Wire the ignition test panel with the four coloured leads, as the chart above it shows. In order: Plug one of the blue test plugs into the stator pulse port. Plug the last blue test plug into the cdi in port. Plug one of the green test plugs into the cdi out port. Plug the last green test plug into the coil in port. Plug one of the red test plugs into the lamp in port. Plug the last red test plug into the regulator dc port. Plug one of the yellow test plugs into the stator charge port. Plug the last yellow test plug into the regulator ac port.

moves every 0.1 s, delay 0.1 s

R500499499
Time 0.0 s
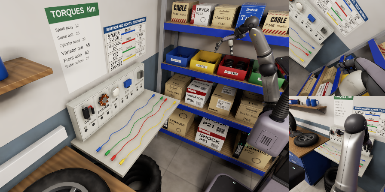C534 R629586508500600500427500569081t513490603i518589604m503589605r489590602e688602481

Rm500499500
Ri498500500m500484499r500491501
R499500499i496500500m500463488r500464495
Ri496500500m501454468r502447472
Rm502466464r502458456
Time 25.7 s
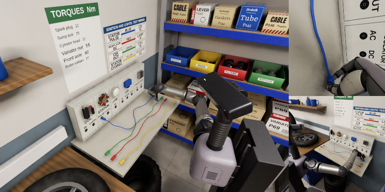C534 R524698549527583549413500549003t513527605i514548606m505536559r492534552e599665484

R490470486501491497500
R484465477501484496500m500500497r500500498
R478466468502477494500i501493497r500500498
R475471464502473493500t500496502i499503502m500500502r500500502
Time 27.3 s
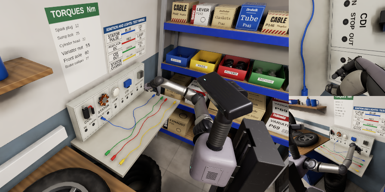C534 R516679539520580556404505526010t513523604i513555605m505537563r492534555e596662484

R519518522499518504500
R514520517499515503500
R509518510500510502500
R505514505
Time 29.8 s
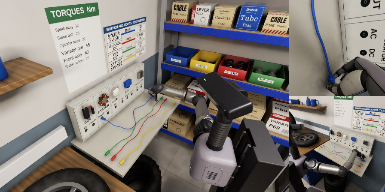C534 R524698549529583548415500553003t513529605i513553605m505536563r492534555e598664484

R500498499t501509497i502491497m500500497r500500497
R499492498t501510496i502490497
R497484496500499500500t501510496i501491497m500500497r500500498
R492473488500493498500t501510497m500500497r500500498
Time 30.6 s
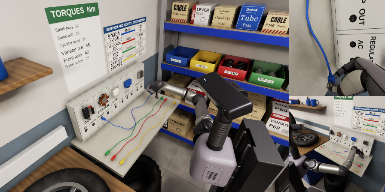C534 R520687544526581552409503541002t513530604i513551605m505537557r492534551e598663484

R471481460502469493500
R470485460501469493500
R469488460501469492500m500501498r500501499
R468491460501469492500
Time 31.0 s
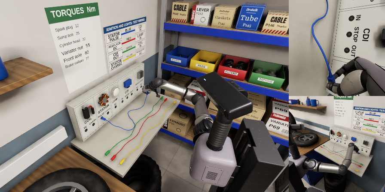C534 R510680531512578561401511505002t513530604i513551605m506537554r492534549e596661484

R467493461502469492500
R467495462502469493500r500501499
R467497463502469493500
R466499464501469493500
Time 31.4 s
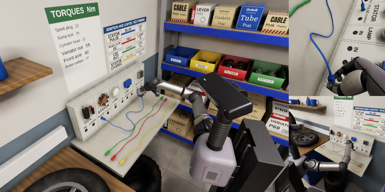C534 R498677518496577564407521469002t513530604i513551605m506538553r492535548e590658484

R465501466501469492500e469492497
R465503469501469493500e466492496
R465506472501470493500
R468507479501474494500
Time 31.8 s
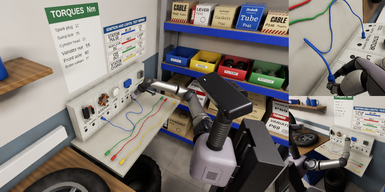C534 R485678506479577560427529438002t513530604i513551605m506538553r492536547e580654483

R472509486502478495500
R479509494501486497500
R485508499
R492504500500498500500
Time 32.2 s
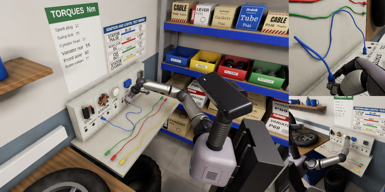C534 R475681500468578554449534421002t513530604i513551605m506538553r492536547e569652481

hold
hold
R500499499
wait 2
R500500500500497499500
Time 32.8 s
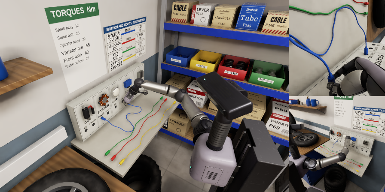C534 R472682500467578553450534420002t513530604i513551605m506538553r492536547e566652480

R499500501499495498500
R497500502
R495499503
R494499503500499500500
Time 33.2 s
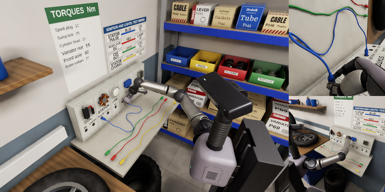C534 R472683501467579551454534418002t513530604i513551605m506538553r492536547e564652479

R495499503
R500499499500500500500
hold
hold
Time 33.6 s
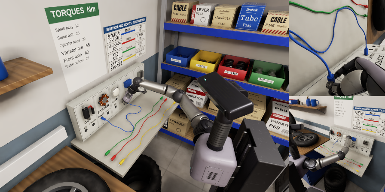C534 R471682502466579551455534417002t515530604i513551605m506538553r492536547e562652478

hold
hold
hold
R503499498501500501500
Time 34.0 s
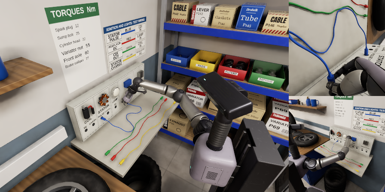C534 R471683502467579551455534417002t514530604i513551605m506538553r492536547e563652479

R504500497
R506500496
R505499496
R504499496
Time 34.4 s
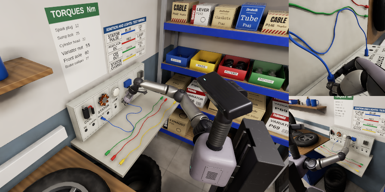C534 R472683501466579552455534418002t514530604i513551605m506538553r492536547e565652480

R502498498500499500500
hold
hold
Rt499510496r500501499
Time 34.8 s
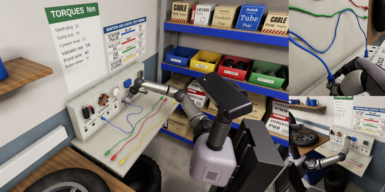C534 R473683501466579551455534417002t514530604i513551605m506538553r492536547e566652480

hold
R499499500
R497499501500500499500
R496498502
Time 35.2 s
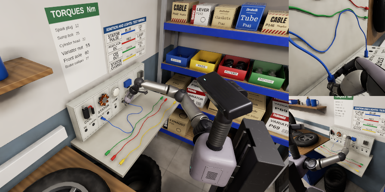C534 R473683501465579551455534417002t512530604i513551605m506538553r492537546e566652480

R495499502
R495499503
R494499502t502509497
R495499502
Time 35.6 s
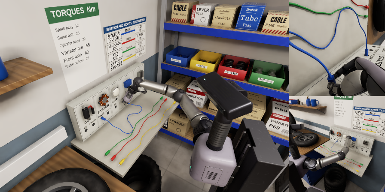C534 R471683502466579551456534417002t512530604i513551605m506538553r492537546e563651479

R501500499
R502501499
hold
hold
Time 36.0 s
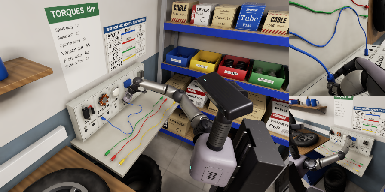C534 R471682502466579551456534417002t513530604i513551605m506538553r492537546e563651479

hold
hold
R502498497
R504498496500500501500
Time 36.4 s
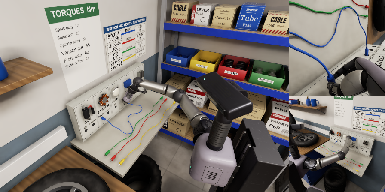C534 R471683502466579551456535417002t513530604i513551605m506538553r492537546e563651479

R506498495
R506498496
hold
hold
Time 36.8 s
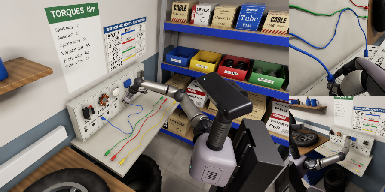C534 R472682501465579551455534417002t513530604i513551605m506538553r492537546e565651480

hold
hold
R499499499500501500500
R497500500500503500500
R495500501
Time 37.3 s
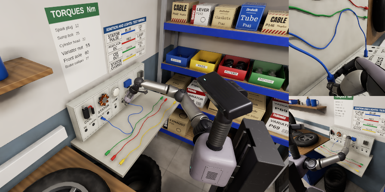C534 R473682501466579551455534417002t513530604i513551605m506538553r492537546e566651480

R494500502
R494499502
R495499502
R496499501
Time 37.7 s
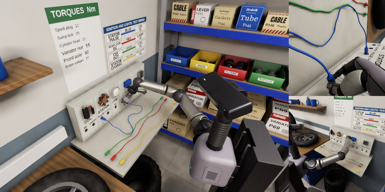C534 R471683502467579552453534418002t513530604i513551605m506538553r492537546e563651479

hold
R500500499
hold
hold
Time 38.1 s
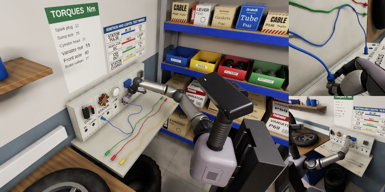C534 R470682502467579552453534418002t514530604i513551604m506538553r492537546e562651478

hold
hold
hold
R502499499501501501500
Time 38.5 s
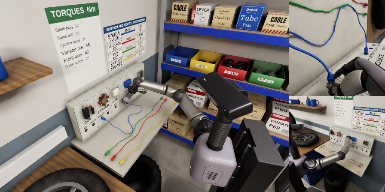C534 R471682502467579552453534418002t514530604i513551604m506538553r492537546e563651479

R504499498
R506499497
R506499497
R505499497
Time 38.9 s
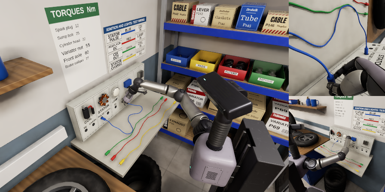C534 R472682501467578553452534419002t513530604i513551605m506538553r492537546e565651479

hold
hold
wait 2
R500498500
R499498502500501501500
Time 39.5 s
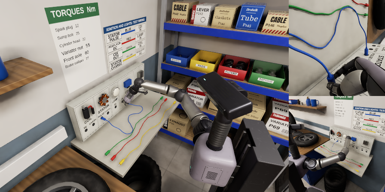C534 R472682501467578553452534419002t513530604i513551605m506538553r492537546e566651480

R498498503500502501500
R496498503
R495498503
R494499502
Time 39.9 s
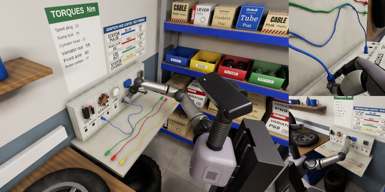C534 R472682502467578553451534420002t513530604i513551605m506538553r492537546e565651480

R496499502
hold
Rt499509497i502490497
hold
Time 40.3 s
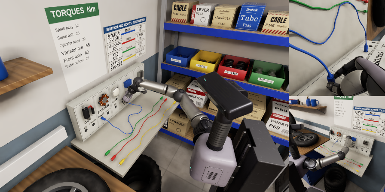C534 R470682503467578553451534420002t514530604i513551605m506538553r492537546e563651479

hold
R497499500t499512496i501488496r500500501
R496499501t501520492i503480491m500500501
R494500502t501525489i504476488
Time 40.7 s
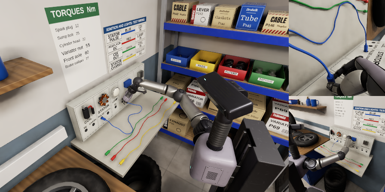C534 R470682503467578553451534420002t513530604i513551605m506538553r492537547e563651479

R493500504
R492500504i504476488m500500499
R491500504
R491500505
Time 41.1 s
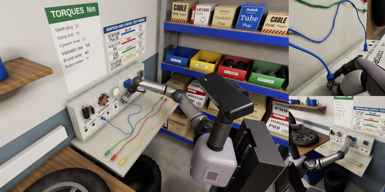C534 R469682504467578553451534420001t515531604i514551604m506538553r492537547e561651478

R492501505501500500500
hold
R497500503
R499500502
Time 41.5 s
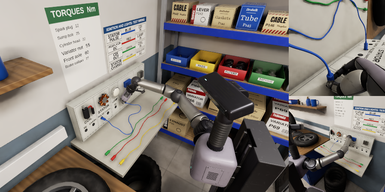C534 R467682504467578553451534420000t516531604i513551604m506538552r492537547e558650476

R501500500
R503500499
R504500498
hold
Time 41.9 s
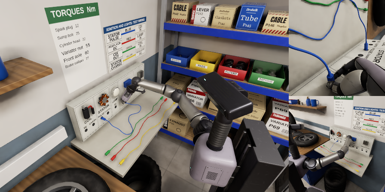C534 R468682504467578553451534420001t514531604i513551604m506538552r492537547e560650477

hold
R502499499
hold
hold
Rt500513495i503487495
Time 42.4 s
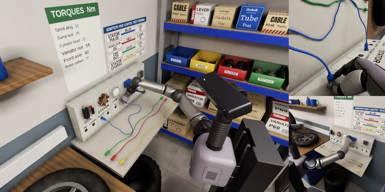C534 R468682504467578554451534420001t513531604i513551604m506538552r492537547e561650478

R501499500t501500500i500499500
R501498499t500498500i500501500
R501497498t500497500i499502500
R503493497t500496500i500503500
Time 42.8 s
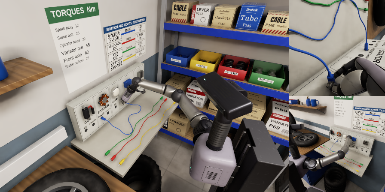C534 R468682504467578553451534420003t514529604i513553605m506538552r492537547e561650478

R505488497t500493500i500505500m500500502r500499502
R512480497500503501500t499493500i500505500m500499506r500498505
R519474498499507502500i500503500m500499507r500498506
R530472503499514504500i499500500m500499506r500499505
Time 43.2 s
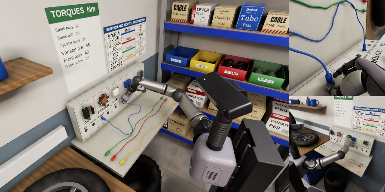C534 R470679504468578554450534420012t513523604i513558605m506537555r492535550e562649478

R539474509499521505500i500499500m500500504
R546479515498526506500r500500502
R548484519498528507500
R548489522498529507500
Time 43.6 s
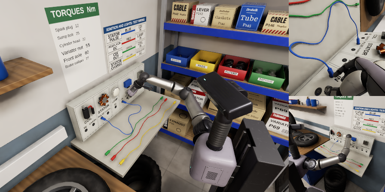C534 R482670507475577559432530433014t513521604i513558605m506536561r492534555e575649482

R548493524498529507500m500500501
R547497525498529507500
R547500525498529506500
R547503526498529506500
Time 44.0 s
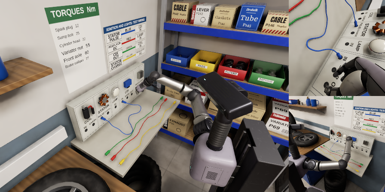C534 R499667515490577563411521460014t513521604i513558605m506536562r492534555e590655484

R546505527498529506500
R545508527499529507500
R544511527499529507500
R544514527499529507500
